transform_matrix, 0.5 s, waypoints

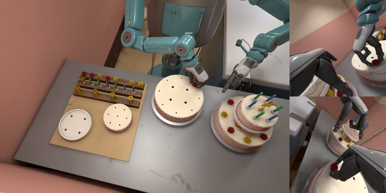R 438 120 122, 0 0 -100, 53 85 0, 14, tips 16 26 124, 16 65 126, 6 45 62. L 462 240 193, 39 -28 -88, -81 35 -47, 71, tips 15 12 123, 15 -104 124, 6 -44 75. Base. Camera 914 -22 842, -44 -10 -89, -22 98 0
right matrix: -0.848 0.530 0.004 0.438 0.530 0.848 -0.002 0.120 -0.004 0.001 -1.000 0.122; gripper: 0.014; thumb: 0.016 0.026 0.124; index: 0.016 0.065 0.126; middle: 0.006 0.045 0.062
left matrix: -0.439 -0.812 0.385 0.462 -0.894 0.352 -0.276 0.240 0.089 -0.466 -0.880 0.193; gripper: 0.071; thumb: 0.015 0.012 0.123; index: 0.015 -0.104 0.124; middle: 0.006 -0.044 0.075
base: 0.000 0.000 0.000

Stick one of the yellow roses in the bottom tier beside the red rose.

right matrix: -0.848 0.530 0.003 0.440 0.530 0.848 -0.003 0.095 -0.004 -0.001 -1.000 0.149; gripper: 0.024; thumb: 0.016 0.020 0.124; index: 0.015 0.074 0.126; middle: 0.006 0.043 0.069
left matrix: -0.439 -0.812 0.385 0.462 -0.894 0.352 -0.277 0.240 0.089 -0.466 -0.880 0.193; index: 0.015 -0.106 0.124; middle: 0.007 -0.044 0.075
